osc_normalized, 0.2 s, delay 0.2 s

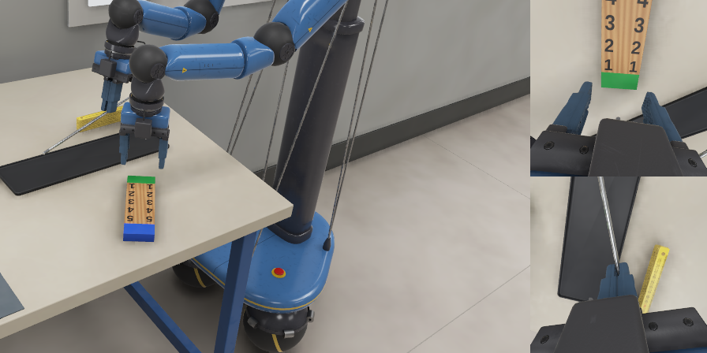R 611 -74 88, 24 9 -97, 35 -94 0, 4. L 667 132 73, 1 1 -100, 71 -70 0, 69. Camera 1399 1039 835, -66 -51 -55, -68 71 15

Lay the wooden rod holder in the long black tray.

[0.000, 0.000, 0.000, 0.000, 0.000, 0.000, 1.00, 0.001, -0.009, -0.021, 0.094, -0.092, 0.054, -0.82]
